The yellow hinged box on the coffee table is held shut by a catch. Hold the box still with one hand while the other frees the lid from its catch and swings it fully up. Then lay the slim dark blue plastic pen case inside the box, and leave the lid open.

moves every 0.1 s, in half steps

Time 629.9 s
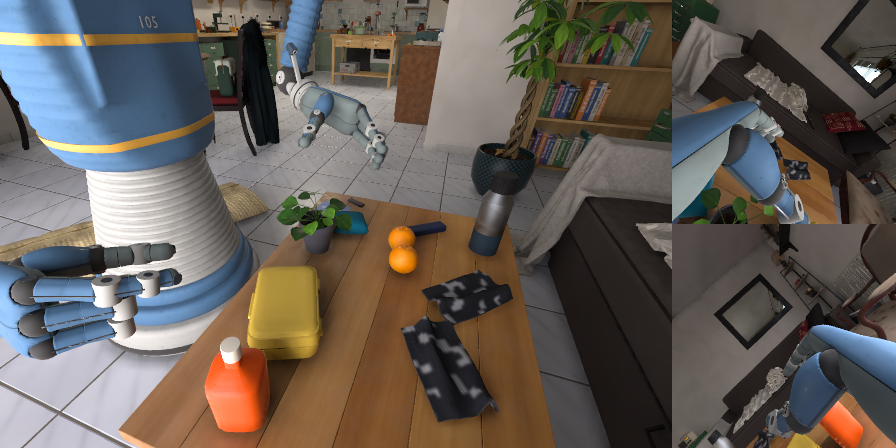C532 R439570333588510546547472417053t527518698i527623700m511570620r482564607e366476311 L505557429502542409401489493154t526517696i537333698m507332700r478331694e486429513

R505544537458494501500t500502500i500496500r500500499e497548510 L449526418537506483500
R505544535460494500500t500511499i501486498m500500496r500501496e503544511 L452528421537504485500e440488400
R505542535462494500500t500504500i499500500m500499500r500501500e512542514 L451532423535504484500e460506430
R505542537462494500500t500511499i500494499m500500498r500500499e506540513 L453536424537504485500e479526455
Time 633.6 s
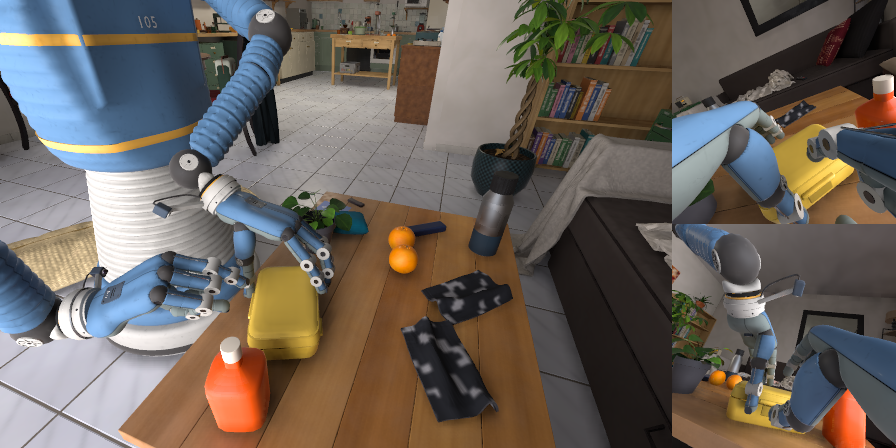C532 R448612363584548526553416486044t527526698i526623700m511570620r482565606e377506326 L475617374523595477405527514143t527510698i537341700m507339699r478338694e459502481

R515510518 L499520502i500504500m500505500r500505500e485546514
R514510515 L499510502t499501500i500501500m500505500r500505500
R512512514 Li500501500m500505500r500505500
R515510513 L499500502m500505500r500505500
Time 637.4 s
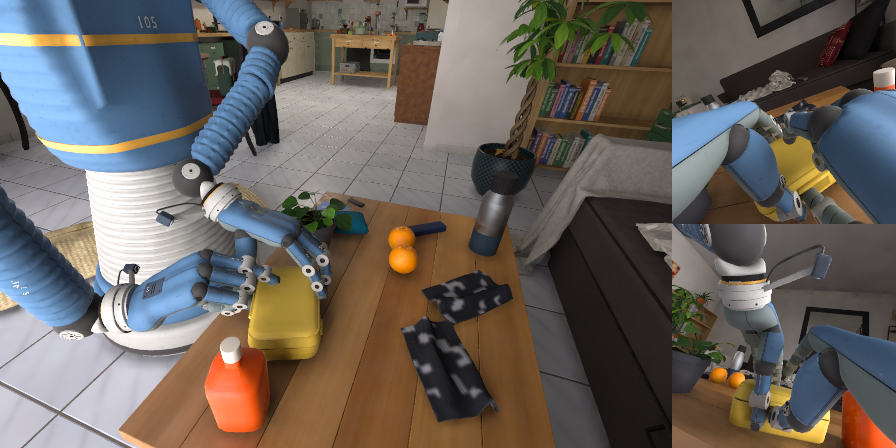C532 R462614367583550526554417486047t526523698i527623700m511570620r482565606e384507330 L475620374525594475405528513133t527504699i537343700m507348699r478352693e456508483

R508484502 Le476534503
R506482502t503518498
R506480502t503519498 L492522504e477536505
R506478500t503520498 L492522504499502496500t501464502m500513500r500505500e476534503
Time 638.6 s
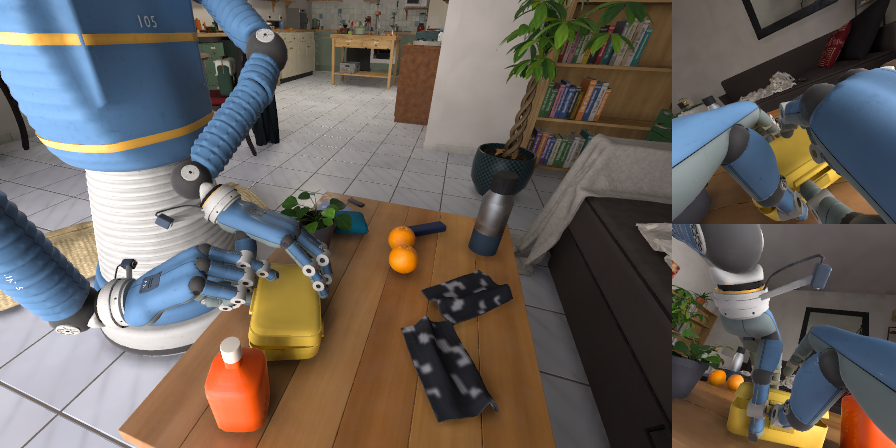C532 R461610367583550526554417487043t526527698i526623700m511570620r482565606e384504328 L475621374526593476406530513135t529504699i536339699m507346699r478352694e455512485

R508478502 L488524505498502493500
R506474502
R504472501t504520497
R504474501 L486526504501502492500
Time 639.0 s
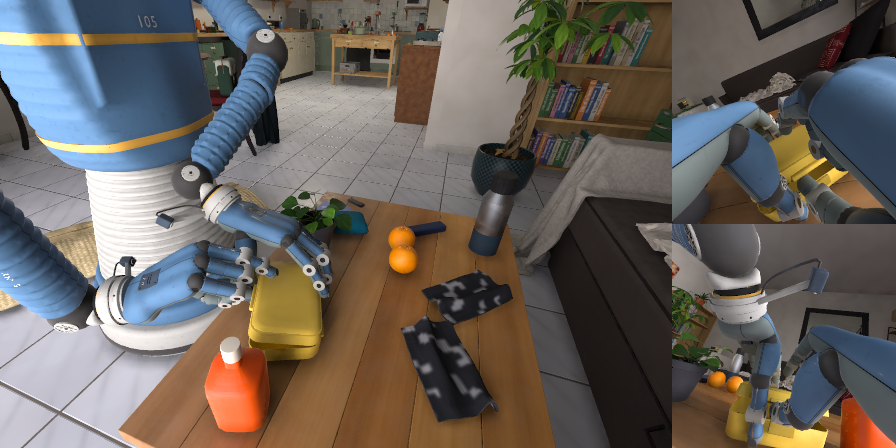C532 R461608367583550526554417486037t528534697i526623700m511570620r482565606e384502327 L476621374526593475406530513138t529505699i536337698m507346699r478352694e455512485

R502482501t503512498
R502486501t502509498
Rt502507499 L486524504
Rt501506499
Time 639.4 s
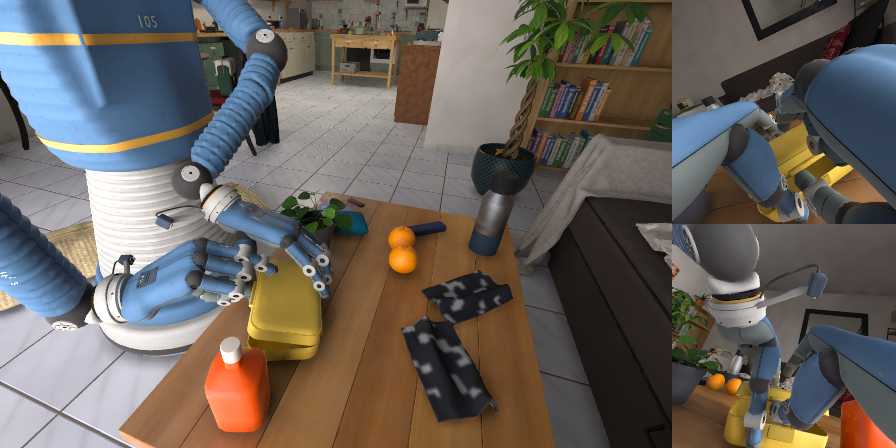C532 R461607367583549526553417486036t528534697i526623700m511570620r482565606e384502327 L475621374526593475406530514139t529505699i536336698m507346699r478352694e455512485

Rt501505499
Rt501504500
Rt501504500
Rt501504500
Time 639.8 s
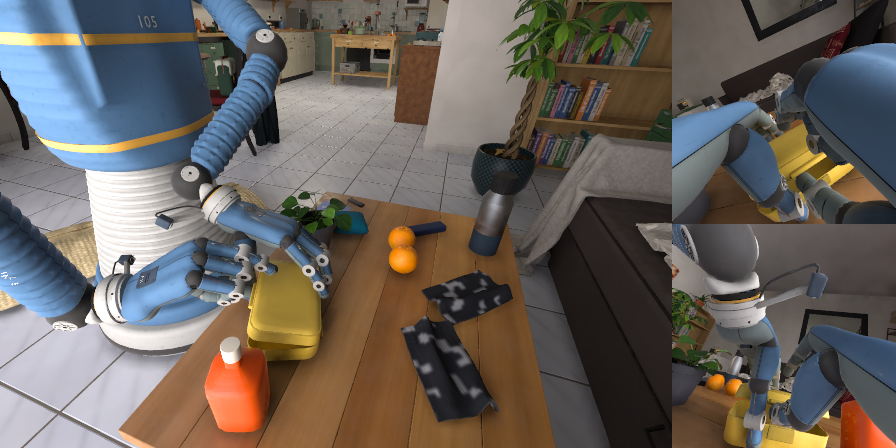C532 R461607367583549526553416486042t527529698i526623700m511570620r482565606e384502327 L475621374527593475406531514138t529505699i536337698m507346699r478352694e455512485

hold
Rt501506499
Rt501506500
hold
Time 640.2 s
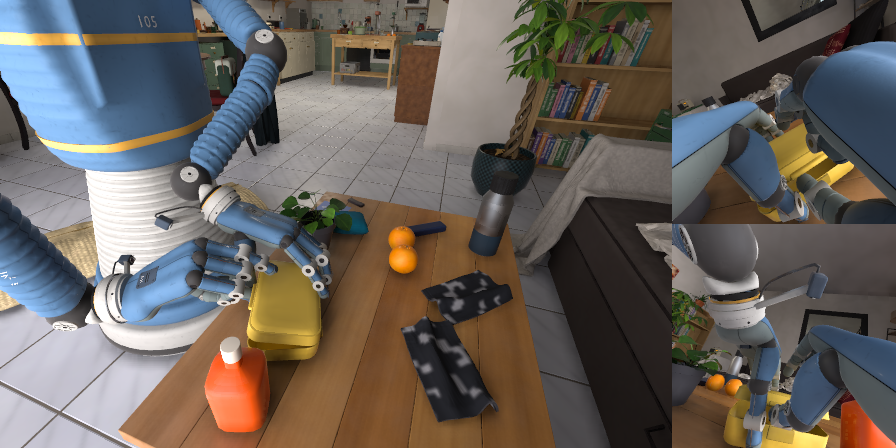C532 R461607367583549526553416486045t526526698i526623700m511570620r482565606e384502327 L475621374527593475406531514138t529505699i536337698m507346699r478352694e455512485

Lt499481502i500515503m500508500r500503500
L490520505t500501500i500499500m500500501r500500501
R504490501t502509499 L490518505t500502500i500498500m500499500r500498500
R504490501 L492510504t499503500i500499500m500498500r500498500
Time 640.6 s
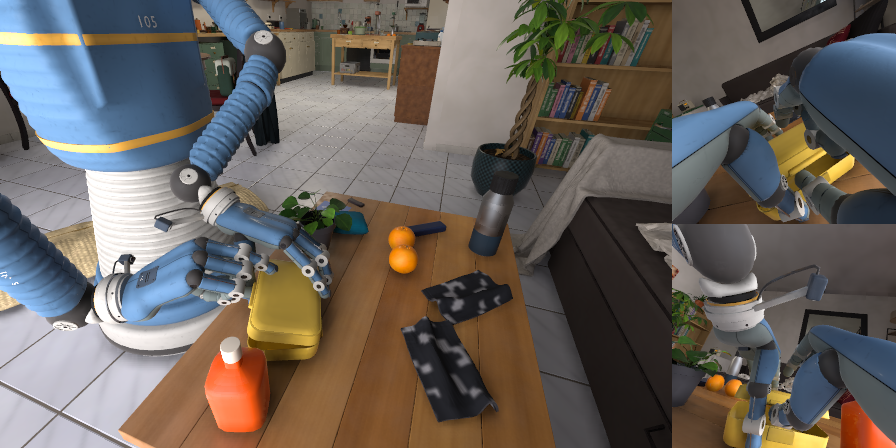C532 R461606367583548526553416486043t526527699i526623700m511570620r482565606e384502327 L475622374528593475406532514141t530505699i536333697m506344699r478350694e454513485

R504492501t501504499 L495504503t499504500i500502502m500498500r500497500
R504494501t500501500 L497498503500500494500t498510498i500499501m500491500r500489500
R504494501 L497490503499500491500t496513496i501501501m501488500r500480499
R503494503t499498500e496504499 L499482504499500491500t496512496i501504501r500485500
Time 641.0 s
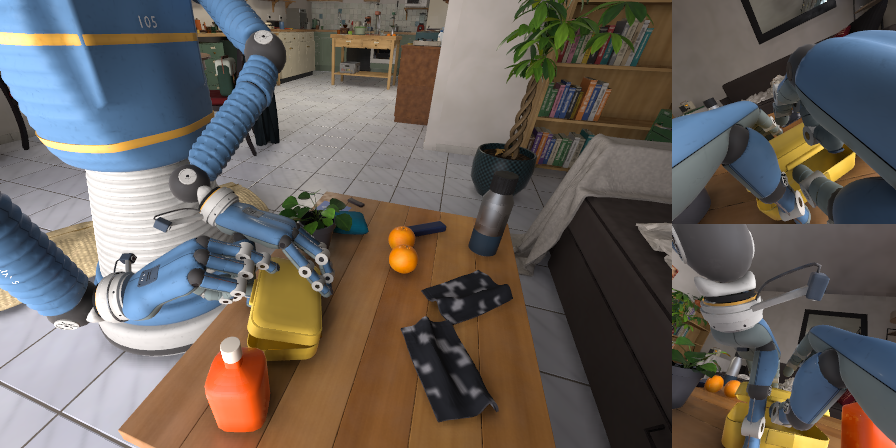C532 R462606367584548526553416486039t527531698i526623700m511570620r482565606e384501327 L475621374529592475407533514154t529513698i536330698m506334699r478337694e454513484

R504492501t499498500 L499474502499500491500t496510496i501503501m501497500r500494500
R502492501t499497500 L499468502499500489500t499502499i501501500m500501500
R503490497t500497500 L497464503498500487500t500498501m500502500
R501488496 L492460506497502482500i500495498e493504496
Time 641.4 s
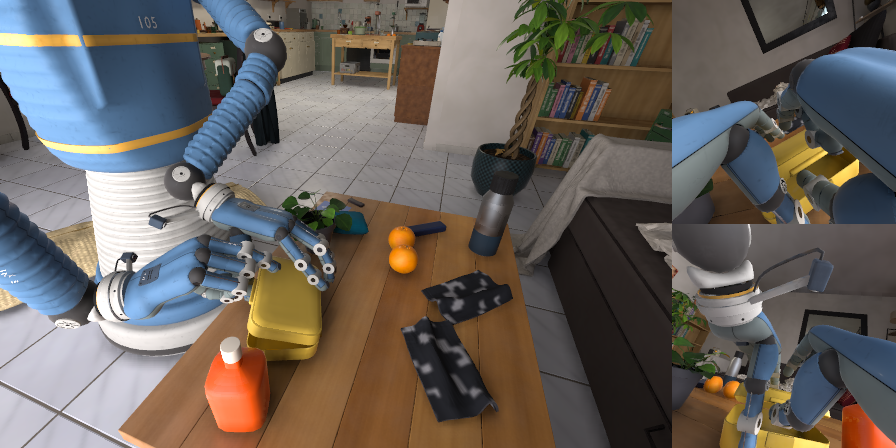C532 R463605366584548526553416486043t527528698i526623700m511570620r482565606e384500326 L475616375535590474409540513154t526520695i537339700m507331699r478331694e455511484

R502486492t500498500 L484456510495504475500e488518505
R502486492t499499500 L476450515495506469500i500493498e484532510
R503486490 L470448520493508462500t500499500e480540515
R502488492t500499500 L470446520492508460500e477550520
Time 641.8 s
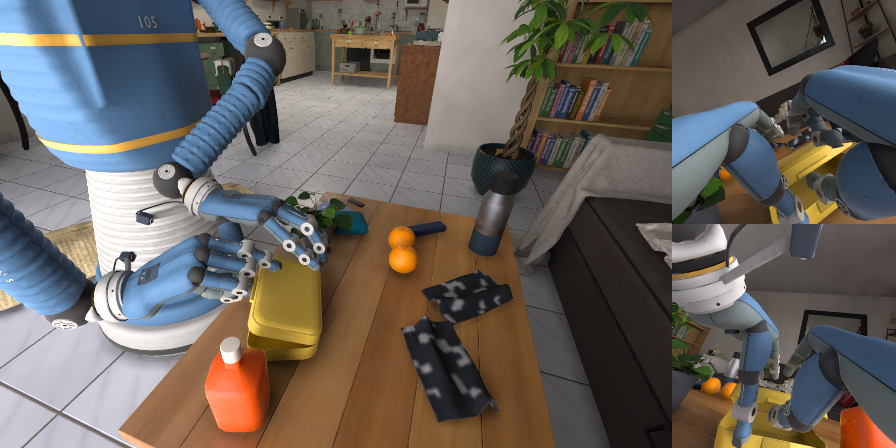C532 R464603365584548526553416486045t526525698i526623700m511570620r482565606e383498325 L472607376550581470418556515154t527518696i537335699m507332699r478331694e454515486

R502486492 L472454520491508457500e470558526
R502486492 L479460520491508457500e467562529
R504484487t501500501 L487474521490510459500e467560529
R507480484t501501501 L494484519492508461500e465556529
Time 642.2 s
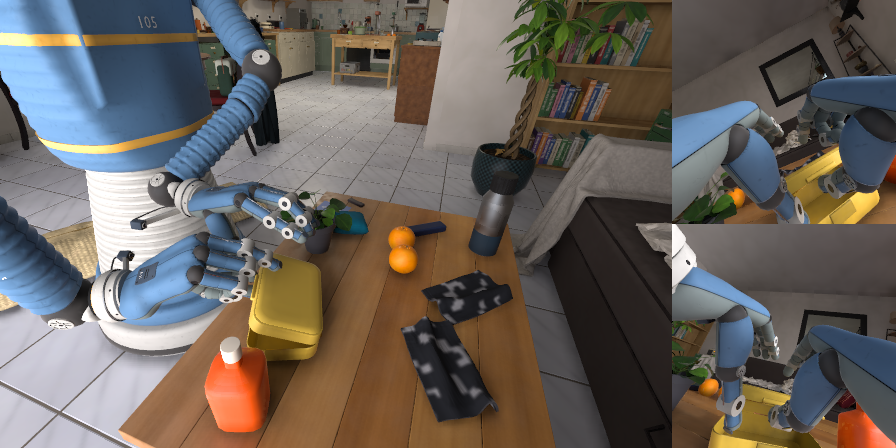C532 R464601363584548526553416486046t527525698i526623700m511570620r482565606e383496324 L469599379566566464435574516154t526517696i537333699m507332699r478331694e449525491

R514470477 L499496516493508468500e467548523
R522456471t501502500 L498506512495506477500e469540517
R531444470 L499512508496504486500e471534512
R538438479 L499518504e472530510
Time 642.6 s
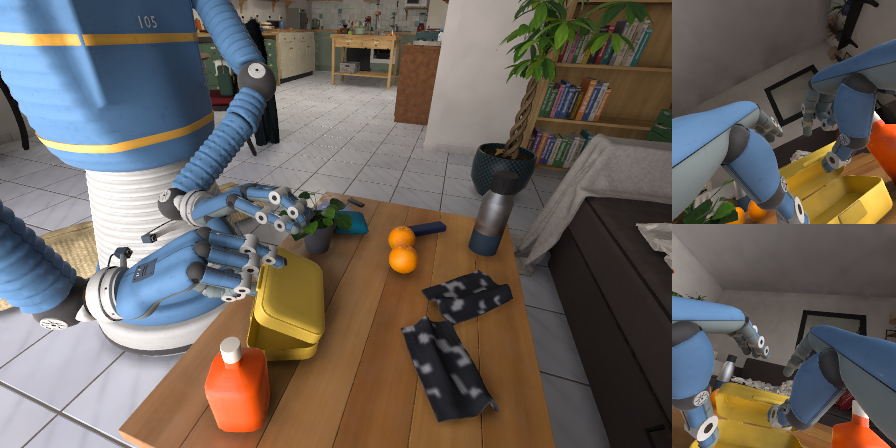C532 R468594358584548526553416486045t528525699i526623700m511570620r482565606e382490321 L469598381575551458451586516154t526517696i537333699m507332699r478331694e444532495

R547436492 L499518502e476526509
R556436502t499501500 L499514502e480522510
R563442506 L499510504t501504499e487516508
R567450507t499501499
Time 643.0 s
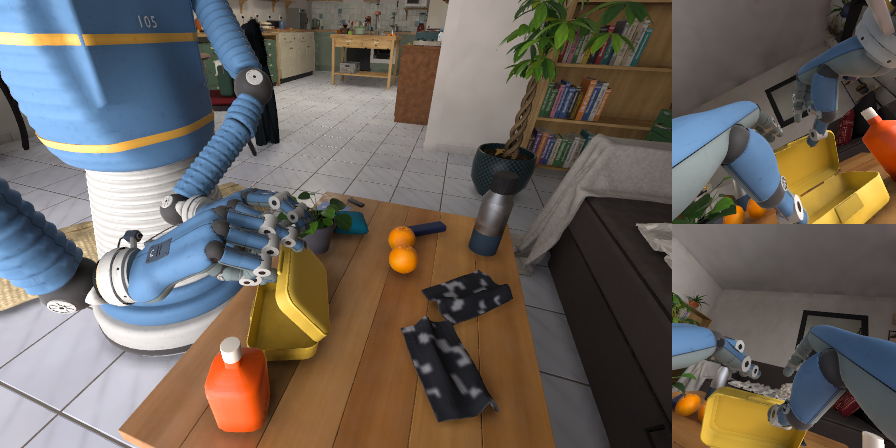C532 R478583357583549526553416486044t527526699i526623700m511570620r482565606e384480319 L470601381576550458452586516153t526512697i537333699m507332699r478331694e441536497

R572458507t499501499 Lt501508498
R576466506 Lt501510497
R576476506 Lt501511497
R572482507 Lt501512496
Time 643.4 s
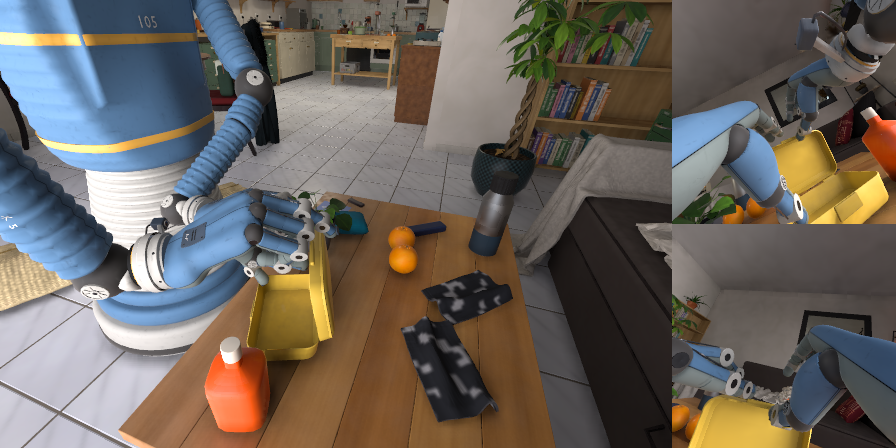C532 R492578358583548527553416486043t527527698i526623700m511570620r482565606e390475321 L470601381575550458451586516153t526512698i537333699m507332699r478331694e441536497

R561490507500502500500 Lt501513495
R551494506 Lt501513495
R537498504 Lt500508496
R524498504 Lt500498501
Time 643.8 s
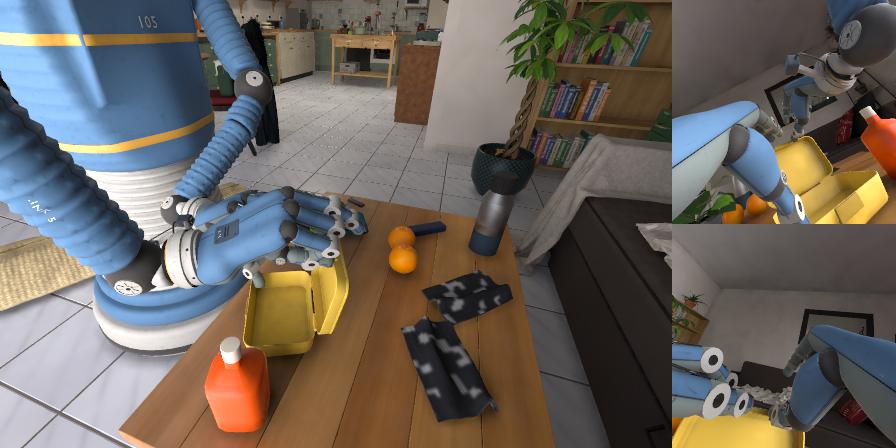C532 R503577358583548527553416486044t527527698i526623700m511570620r482565606e395476325 L469602381576550458452586516154t527524693i537333699m507332699r478331694e441536497

R514498502 Lt499497502
Lt499497502
Lt499498501
hold
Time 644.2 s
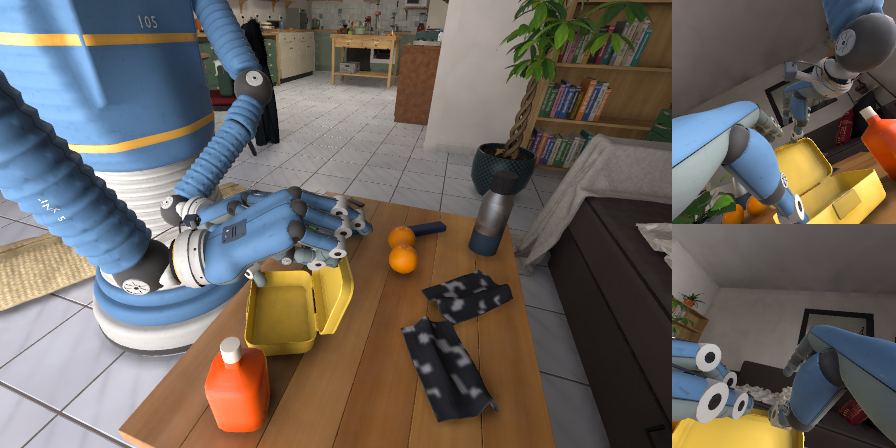C532 R505577358583548526553417485044t527526698i526623700m511570620r482565606e396476325 L469602381576550458452586516154t527517696i537333699m507332699r478331694e441536497

Rt499501500
hold
Li499500500m500502500
Li497500500m500524499r500512502
Li493500499m501573476r500560493
Li492500499m502586445r503598452
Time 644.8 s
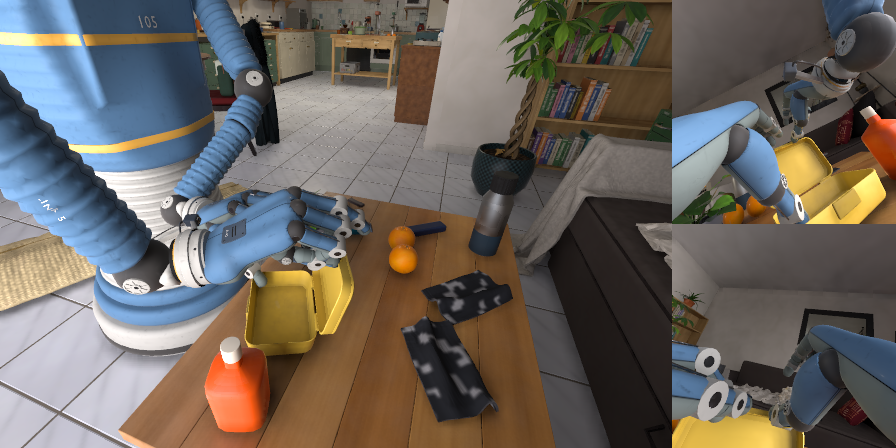C532 R504577358584548526553416485043t526527698i526623700m511570620r482565606e396476325 L469602381576550458451586516142t527517696i534334698m507363696r478352696e441536497

Li493499499m503567427r504585421
Lm503528445r504542428
Lr502508462
Lm500501492r500500486
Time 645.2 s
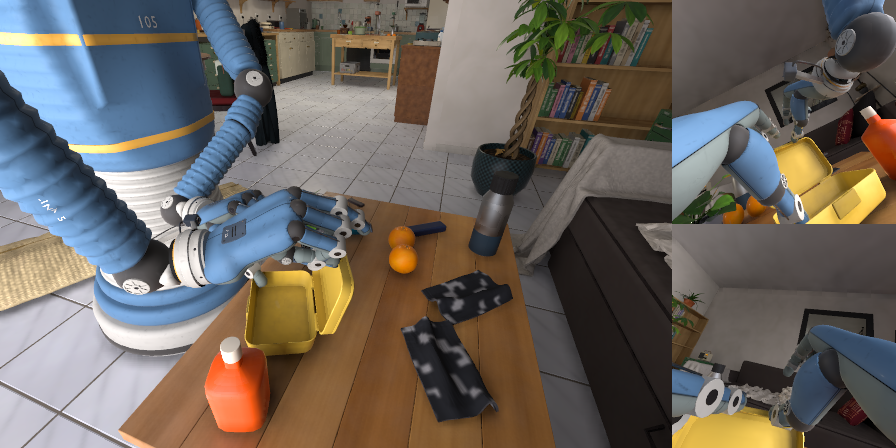C532 R504577358584548526553416485043t526527698i526623700m511570620r482565606e396476325 L469602381576550458451586516110t527517696i527333697m511430622r482436614e441536497

Lm500500498r500499493
R496494501 L497494501
R491490501 L496488501
R482484498e485496489 L493478502t500492501i500508502
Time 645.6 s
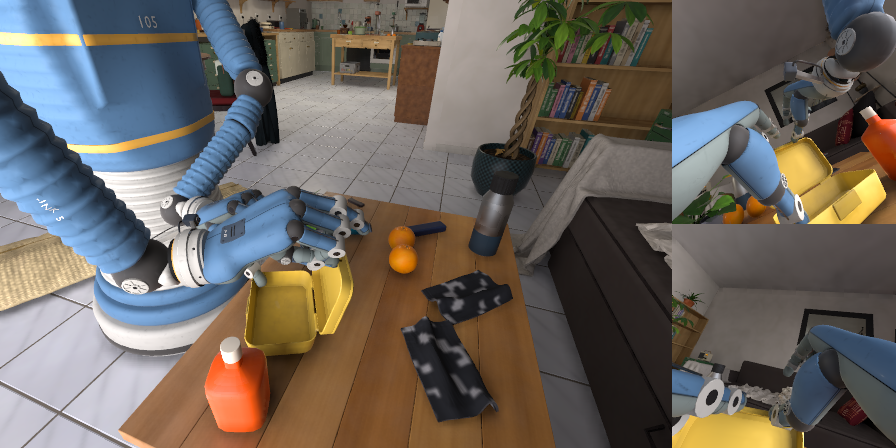C532 R504577358584548526553416485043t526527698i526623700m511570620r482565606e396476325 L469601381576550458452586516110t527518696i527333697m511430620r481435607e441536497

R473476498 L491466501t500489502i500512503
R463470490 L496448505502500501500t500485502i500510502
R458466480 L503428509504502501500i500513500
R456470467 L517408518508502501500t500494500i500511499
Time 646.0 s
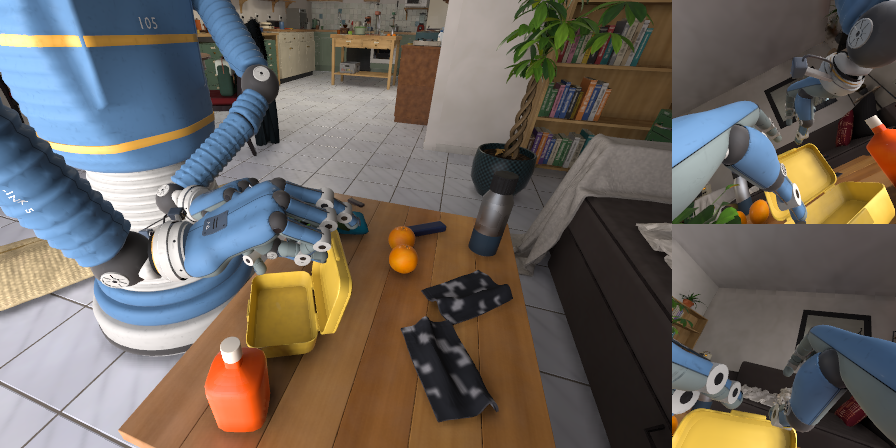C532 R499573357584549525553416485043t526527698i526623700m511570620r482565606e391471321 L468595382575551458451586517093t526506698i527345700m511430620r481435607e448532498

R459474451 L532398525512502502500i499510500e586438532
R462480437 L544388531514504502500i500512500e594428541
R462482424 L554386534515504505500t500497498i500513500e596420548
R463482421 L559392538516504503500t500491500i500511500e591416549
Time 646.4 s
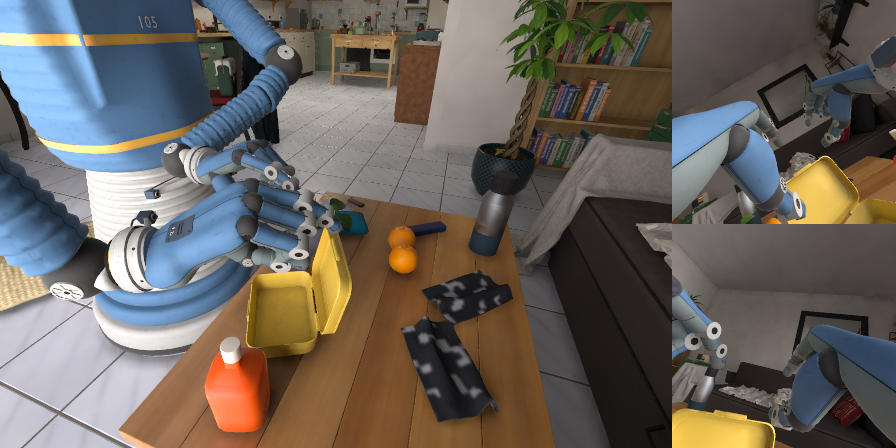C532 R491569345584549526553416486043t526527698i527623700m511570620r482565606e384467317 L475574387572557461449582527078t527501698i527364700m511430620r481435607e465519506

R464482423 L562404541516504503500t500489500i500512500e582418552
R465482426 L571420548520506504500t500489500i500510500e577416561
R467484426 L581434554522506505500t500490500i500505500e575412573
R468486431 L590450561525508506500t500490500i500503500e568412581
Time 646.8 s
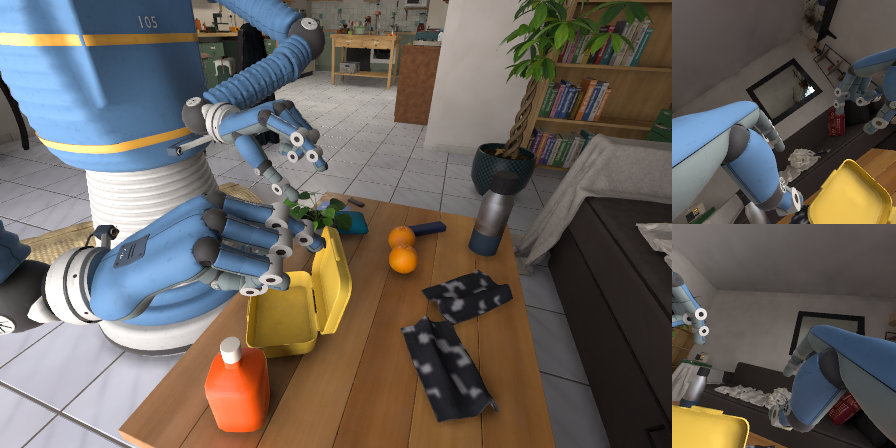C532 R485567333583548526553416486043t526527698i527623700m511570620r482565606e376464313 L485561395569564466448577537060t527489698i527375700m511430620r481435607e481503518

R472486438 L595466563527508507500t500490500e560414587
R478486453 L597482565529508507500t500490500e551418588
R485488468 L598494568529508507500t500498500i500505500m500500499r500500499e542422585
R491492482 L596502567529508509500t500488499i501515498m500500496r500500496e533424578
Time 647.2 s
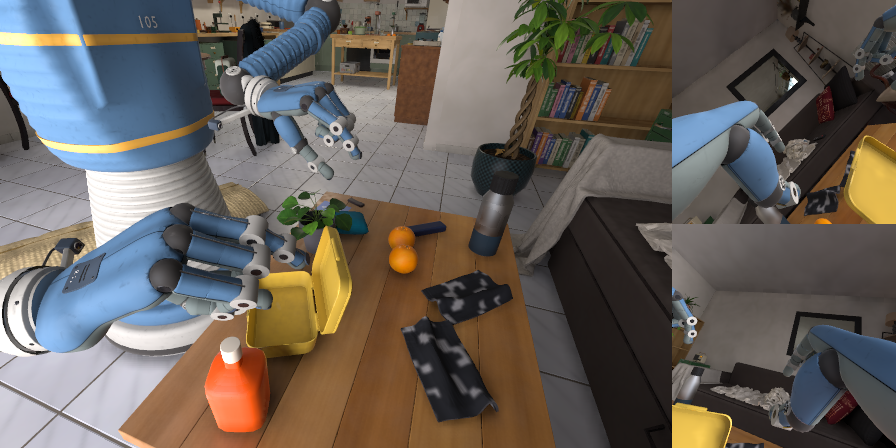C532 R480565321583548527553416486043t526527698i526623700m511570620r482565606e372463312 L505557408563574476447564556047t527476698i527377700m511430620r481435607e491487535

L595508565529508509500t499500500i500501500m499500500r500500499e526428574
L593512564529508509500t499498500i499495500m500500501r500500501e520432568
L595516565529508509500t500502500e514438559
L597520565529508509500
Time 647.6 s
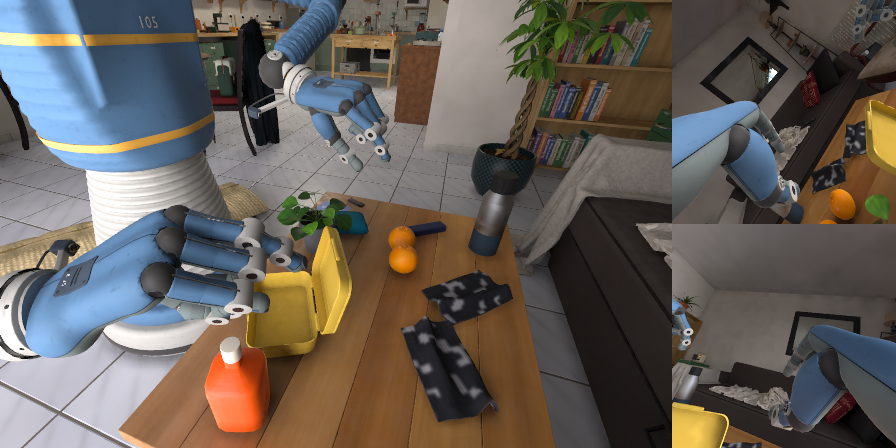C532 R480564320584548526553416486043t526527698i526623700m511570620r482565606e372463311 L522560420557581488447548570044t526474698i527378700m511430619r481435606e496473548

L598524566529508509500
R497496501 L597534565529510509500
L593544564527508509500e503462518
L586554560525508508500e501480503
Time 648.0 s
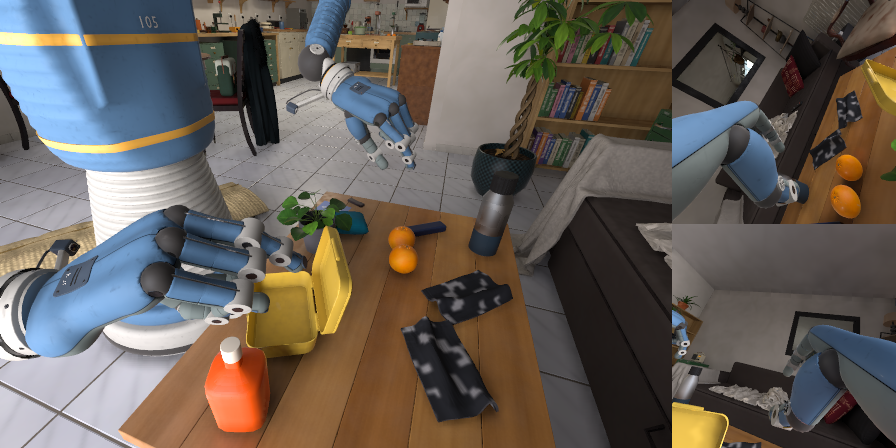C532 R479564320584548526553416485043t526527698i526623700m511570620r482565606e372463311 L540567433552585500449531580044t526473698i526377700m511430619r481435607e497462555

L576562552523506507500e500500494
L567570545521506507500
L562582543518506504500
L557594539516506503500
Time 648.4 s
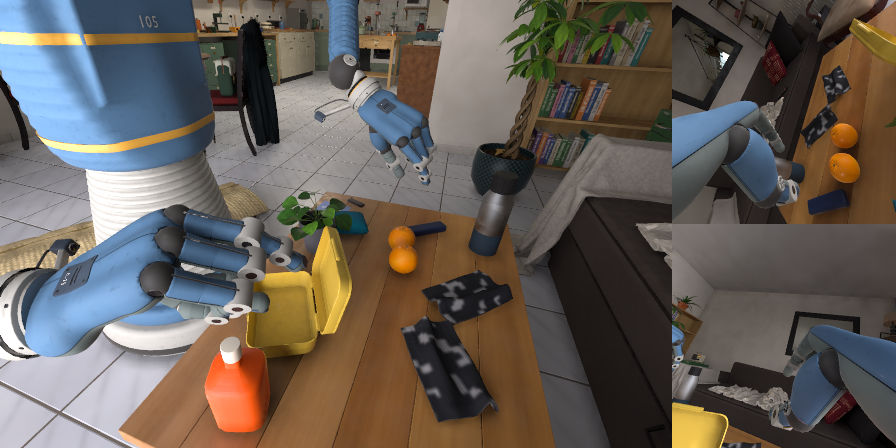C532 R480564320584548526553416485043t526527698i526623700m511570620r482565606e372462311 L554580442548587511451516586044t526473698i526377700m511430619r481435607e497461553

L549604537514504502500e495558463
L543608531514504502500e493568458
R499496502 L539612529512504502500
L536606526510504501500
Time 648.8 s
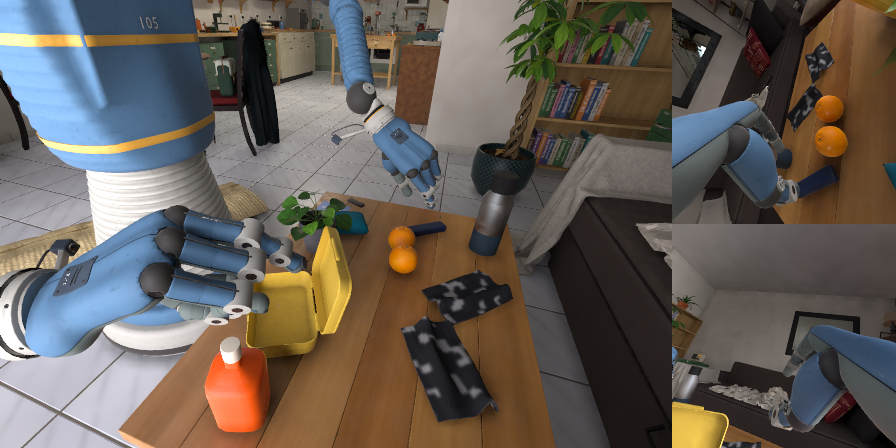C532 R479565320584549526553417485043t526527698i526623700m511570620r482565606e371463311 L563601449545587519454505588044t526473698i526377700m511430619r481435607e496470546

L532594523508504501500
L524572518506502500500
L515552513504502499500
L506530508e490538480
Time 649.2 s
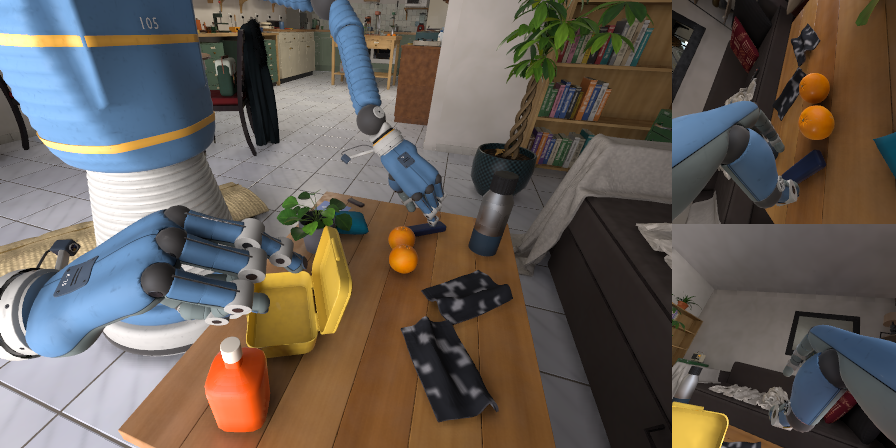C532 R480565320584549526553416485043t526527698i526623700m511570620r482565606e371463311 L569616453544587523455499589044t526473698i526377700m511430619r481435607e494478539

L501512503e492526487
L499502502e494520492
Le497516491
hold
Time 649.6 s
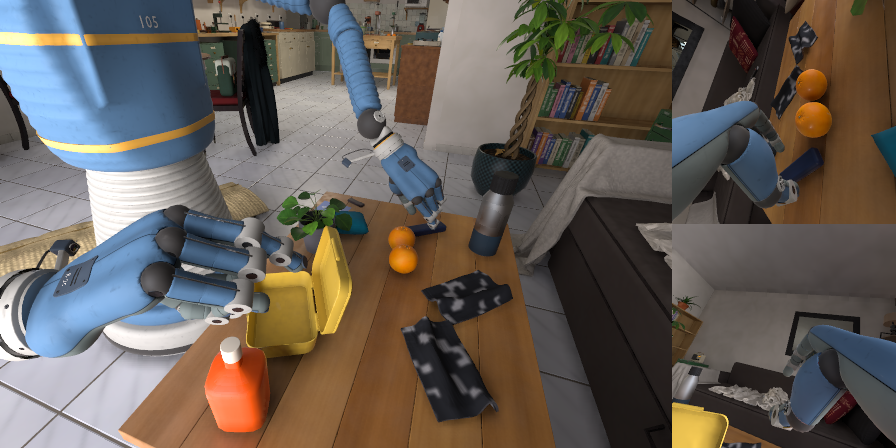C532 R480564320584548526553416485043t526527698i526623700m511570620r482565606e372463311 L569618453544587523455500589044t526473698i526377700m511430619r481435607e493481539

hold
L505502504t500496500i500501500
L511510506500502500500t500492500i500505500m500500499r500500498
L518520508t500496500i500503500m500500501r500501500
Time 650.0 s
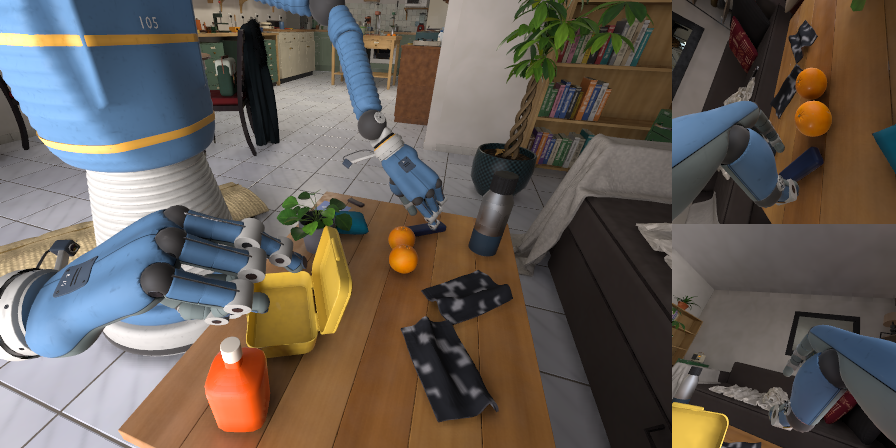C532 R479564320584548526553416485043t526527698i526623700m511570620r482565606e371463311 L570619453545587523456500590040t526470698i526378700m511430619r481435606e493482539

L518526508t500495500i500504500m499500500r500500499
L515530507t500502500i500501500m500500501r500500501
L506532506t500495500i500504500
L503528503t500494500i500505500
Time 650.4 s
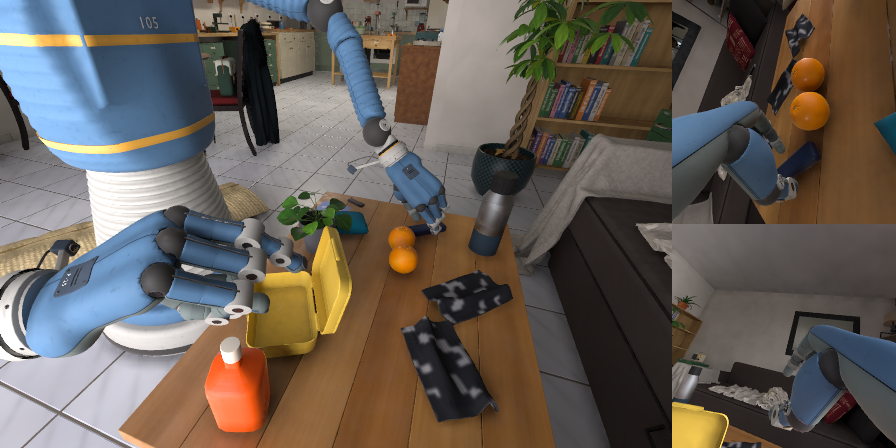C532 R480565320584548526553416485043t526527698i526623700m511570620r482565606e371463311 L573624454544587523456499590036t526468698i527381700m511430619r481435606e492487536

L499524504
L501512503t500495500i500505500
Lt500495500i501505500
L499500504
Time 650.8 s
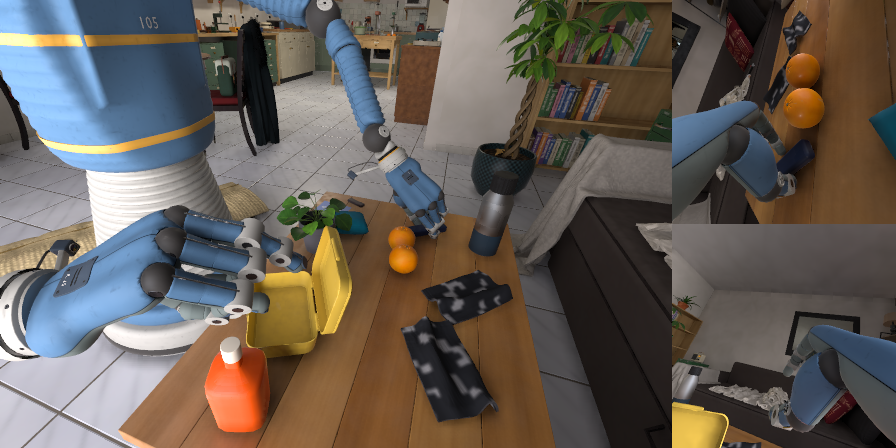C532 R480564320584548526553416485043t526527698i526623700m511570620r482565606e371463311 L574628454545587522456500590025t527460698i527386700m511430620r481435606e490490535

Lt500496500i501505500
Lt500497500i500505500
Lt500497500i500505500
Lt500496500i501506500
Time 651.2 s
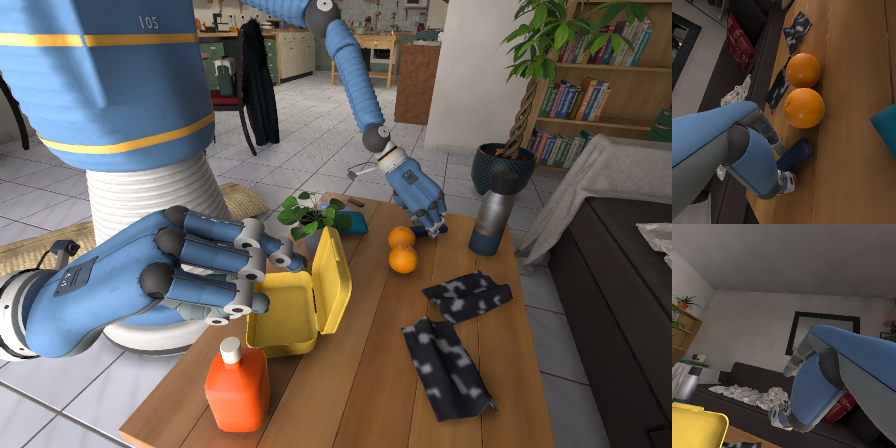C532 R480564320584548526553416485043t526527698i526623700m511570620r482565606e371463311 L574628454545587522456500590020t527456698i527389700m511430620r481435606e490490536

Lt500496500i501506500
Lt500501500i500502500
Lt500496498i501507498m500500498r500500498
L496496505t501490497i502513497m500501495r500500495
L494490504t501485496i502516496
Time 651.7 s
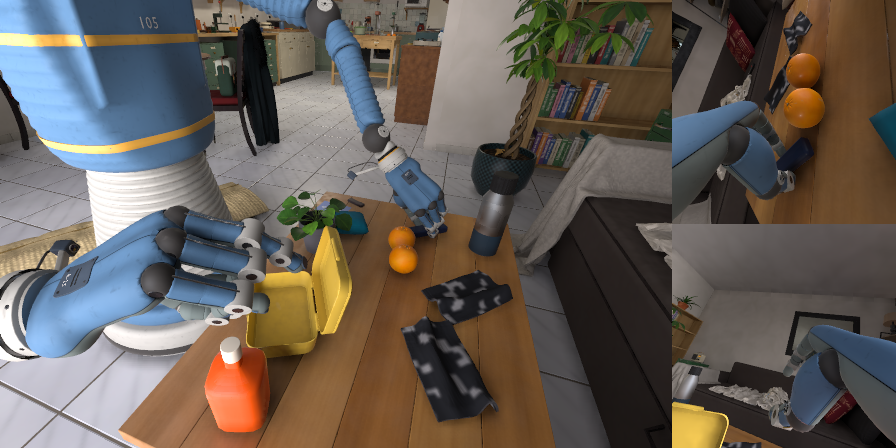C532 R480565320584548526553416485043t526527698i526623700m511570620r482565606e371463311 L574628454545587522456500590017t527454697i528393700m511431616r481435603e490490536

L493476502m500501495r500500495
L490460497m500500495r500500495e507478498
L482446492m500500495
L471438491m500500495r500499496
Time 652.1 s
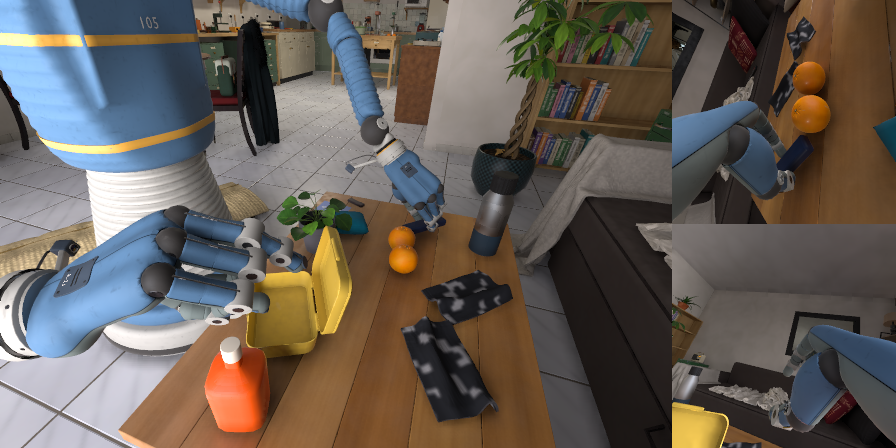C532 R480564320584548526553416485043t526527698i526623700m511570620r482565606e371463311 L571621453545586522456500590015t527454697i528393700m511431610r481435598e492486538

L466434489m500500495r500499496
L464436488502500501500
L468446488m500500495r500499496
L475460492e504472489
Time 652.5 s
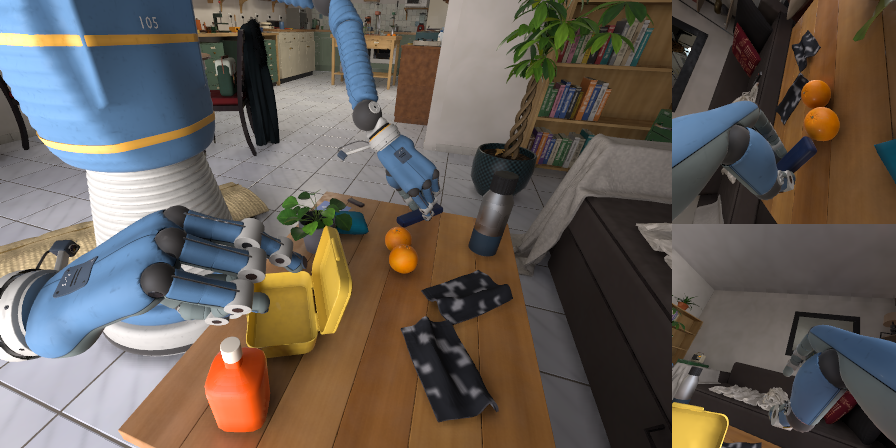C532 R480564320584548526553416485043t526527698i526623700m511570620r482565606e371463311 L566610450546586522457501590016t526454697i528393700m511431605r481434593e495475541

L486478498m500499497r500498497
Lm500498498r500498498
hold
hold
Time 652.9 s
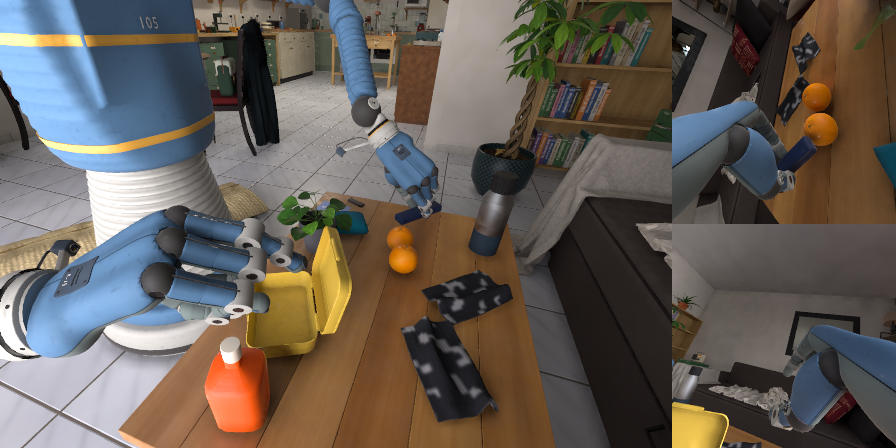C532 R480565320584548526553416485043t526527698i526623700m511570620r482565606e372463311 L565608450545586522456500590016t526454697i528393700m511429602r481432590e495473541

hold
L497496501
L496496501
hold
hold
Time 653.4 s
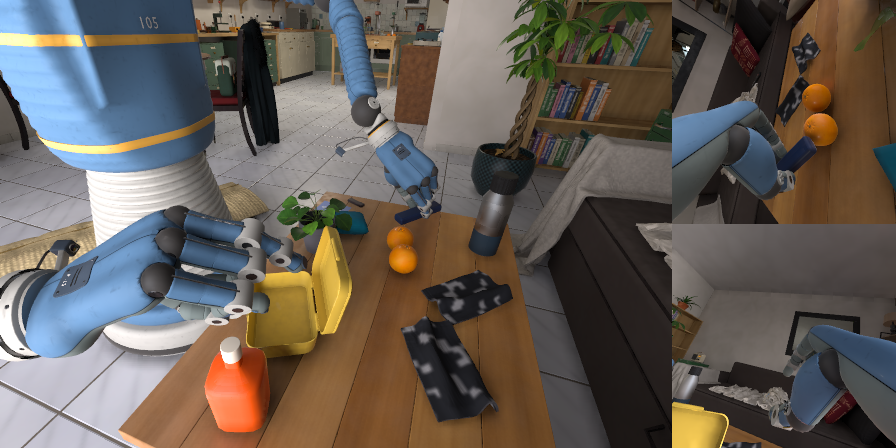C532 R480564320584548526553416485043t526527698i526623700m511570620r482565606e371463311 L564608450545586522456500590016t526454697i528393700m511429602r481432590e495473541

hold
L490488499500502500500
L480476496499504502500
L467456491499508502500
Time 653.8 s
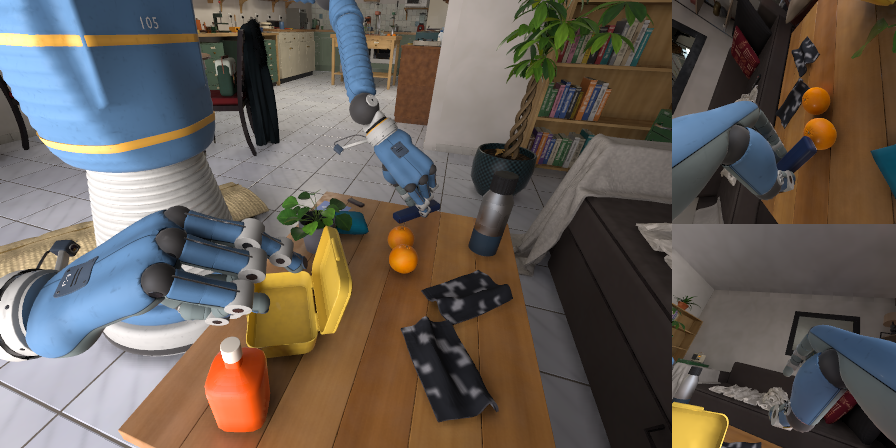C532 R480564320584548526553416485043t526527698i526623700m511570620r482565606e371463311 L562606449545587521458500591016t526454697i528393700m511429602r481432590e495471541

L453440489501512503500
L439420482501516503500e506434508
L425410478503518505500e504420506
L420408476503520505500t503486497i502513497m500499499r500499500
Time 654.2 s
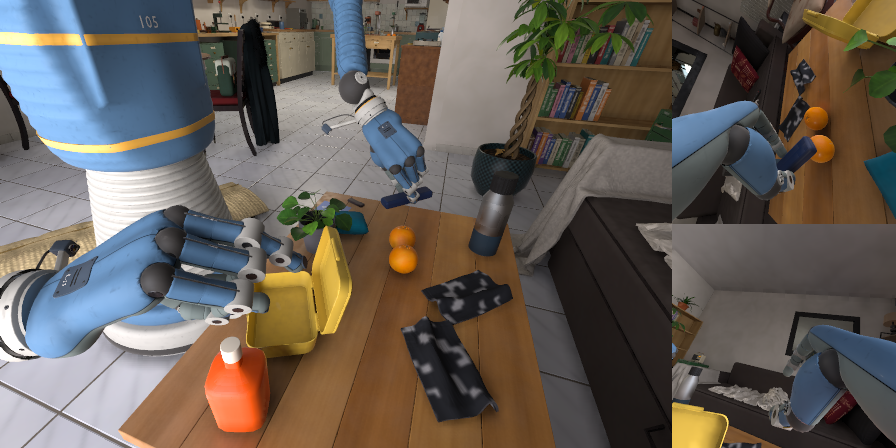C532 R480564320584548526553416485043t526527698i526623700m511570620r482565606e372463311 L551591445547587516468500595016t526454697i528393700m511429602r481432590e497460546

L413414471504522508500
L405424469504524508500
L402432464504526508500e493430477
L399444461504526508500
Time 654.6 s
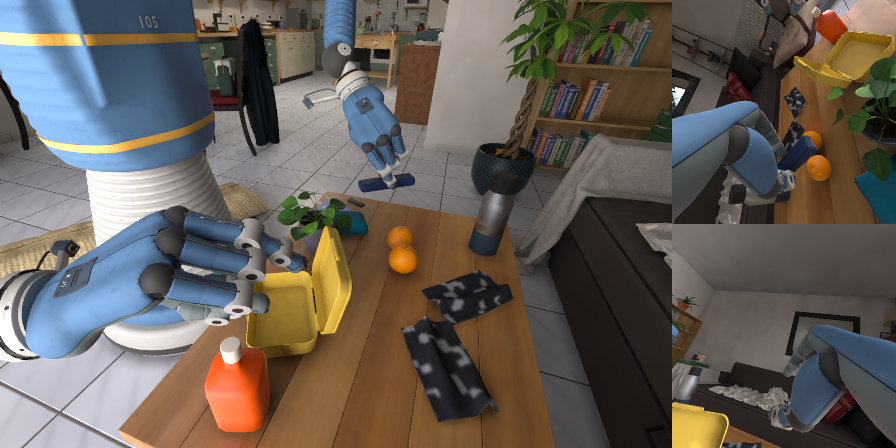C532 R480565320584548526553416485043t526527698i526623700m511570620r482565606e372463311 L534578438546588510483498599017t528453697i528393700m511428601r481431590e496445547

L401454455504528508500
L398464450504532508500
L396472445504534508500e487460443
L395480441502536507500e486468439
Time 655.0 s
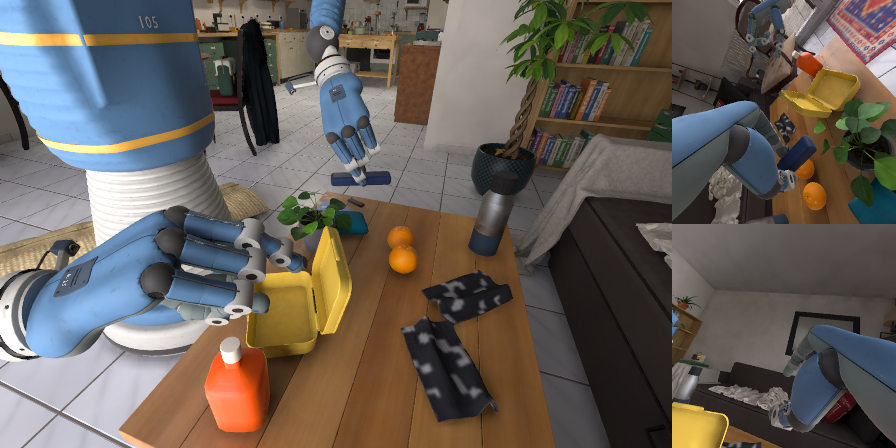C532 R480565320584548526553416485043t526527698i526623700m511570620r482565606e372463311 L515572428544590502504496600017t528453697i528393700m511428601r481431590e494436541

L397484437501536509500e483470429
L403488435501536509500e479468422
L412490434501536509500
L418492429501536509500
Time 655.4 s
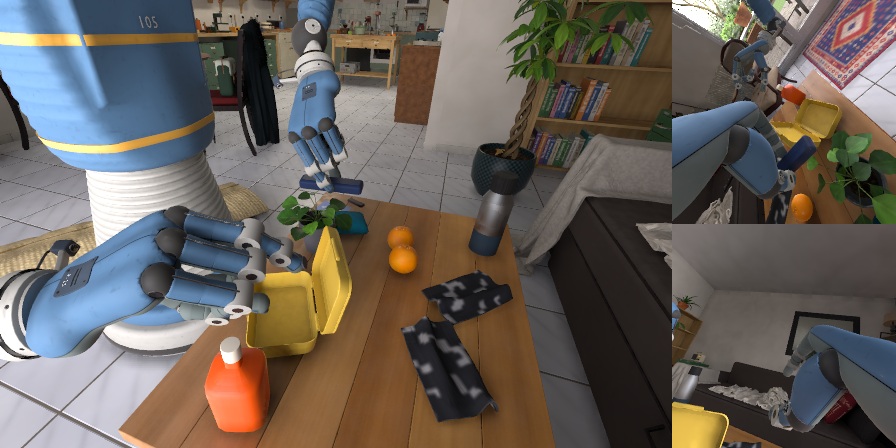C532 R480565320584548526553416485043t526527698i526623700m511570620r482565606e372463311 L498570414540592493527495596017t528453697i528393700m511428601r481431590e491430529

L420494423501538509500
L424500416501540509500
L429508414500540506500
L440520413500540506500
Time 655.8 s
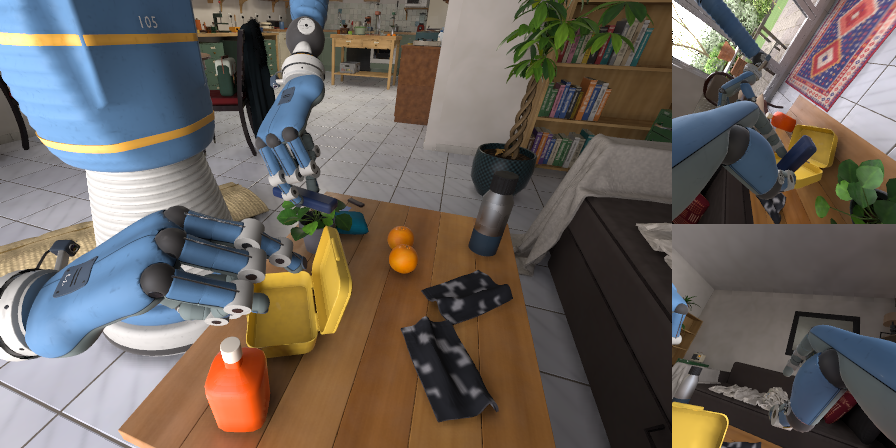C532 R479565320584548526553416485043t526527698i526623700m511570620r482565606e372463311 L483572398532594486551496586017t528453697i528393700m511428601r481431590e483425509

L448532416500538506500
L457548419500534506500e452562390
L465562426498530506500e455582399
L474578432499526504500e460604411
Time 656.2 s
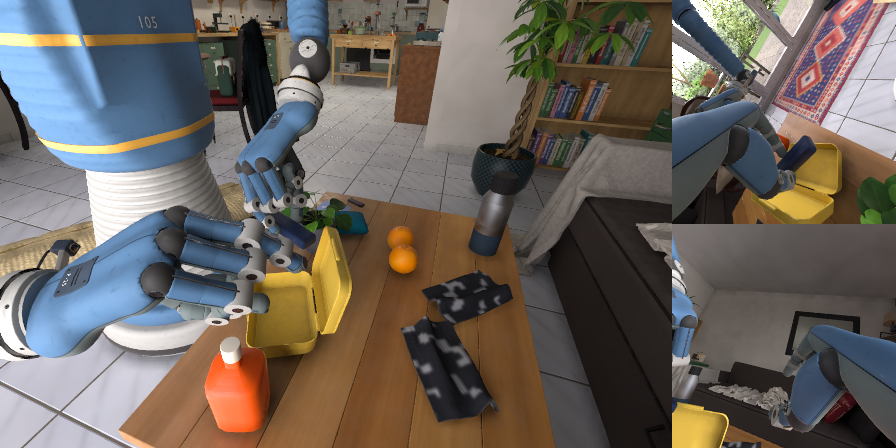C532 R480565320584549526553416485043t526527698i526623700m511570620r482565606e372462311 L475582383523595481569498572017t528453697i528393700m511428601r481431590e474433489

L479588436497524503500t500487497e465626426
L483596444497520501500e477646448
L488596452497518501500e480654470
L494588467498512499500e485648487
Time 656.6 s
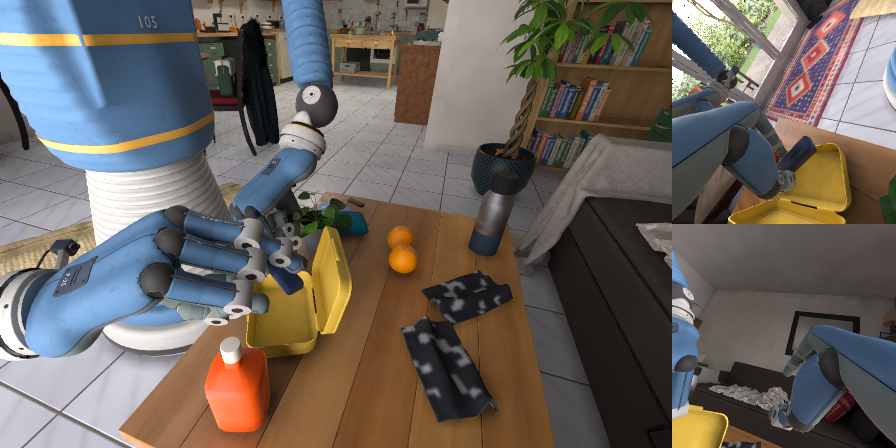C532 R480565319584549526553416485043t526527698i526623700m511570620r482565606e371462311 L472600372517596478579499561017t527453697i528393700m511428601r481431590e468456478

L500580481496506499500e482628490
L502572492
L506568502
L505564504497498497500
